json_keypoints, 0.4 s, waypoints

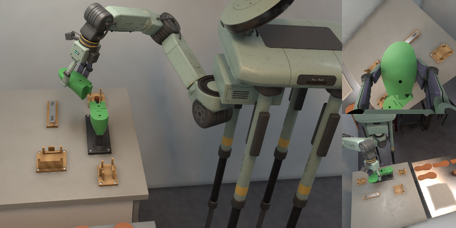R 710 -40 214, 34 -3 -94, -58 -80 -18, 75. Base. Camera 584 1336 1072, -13 -80 -58, -99 9 9
{"arm": {"points": [668.7, -36.0, 326.8, 737.0, -2.2, 222.6, 682.1, -78.2, 205.5]}, "base": [0.0, 0.0, 0.000]}

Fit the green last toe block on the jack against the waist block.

{"arm": {"points": [660.4, -66.2, 339.1, 718.8, -56.2, 226.3, 643.5, -96.8, 216.5]}}
